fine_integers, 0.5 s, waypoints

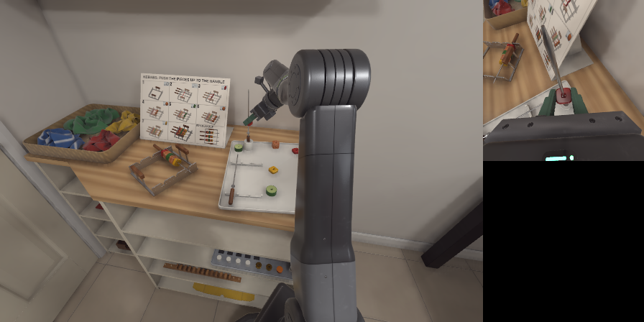R 504 519 267, -10 66 -74, 99 15 0, 29. Base. Head 40 39. Camera -102 57 673, 60 49 -63, 64 -77 0
50356,51867,26692,-16304,-19050,-6299,2854,0,0,0,6906,6812

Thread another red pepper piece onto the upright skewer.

50326,51745,22597,-16321,-19061,-6305,4455,-3,3,-4,6894,6813
